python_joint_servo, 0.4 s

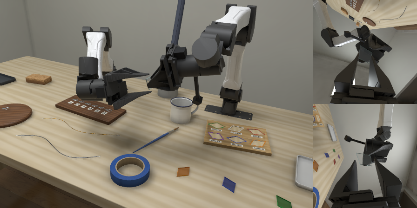R joints 26 46 87 -73 24 111, 450 77 230, -7 98 20, -10 -21 97, 49. L joints 7 18 82 44 16 -37, 449 97 237, 5 -97 -22, 96 11 -27, 32. Camera 1075 344 497, -84 -31 -44, -37 93 4
right.servo_j([0.446, 0.804, 1.525, -1.273, 0.427, 1.935])
right.gripper.move(0.049)
left.servo_j([0.116, 0.308, 1.429, 0.766, 0.275, -0.638])
left.gripper.move(0.032)

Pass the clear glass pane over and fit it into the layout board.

right.servo_j([0.370, 0.787, 1.606, -1.343, 0.384, 1.968])
left.servo_j([0.075, 0.311, 1.389, 0.965, 0.302, -0.810])
left.gripper.move(0.029)
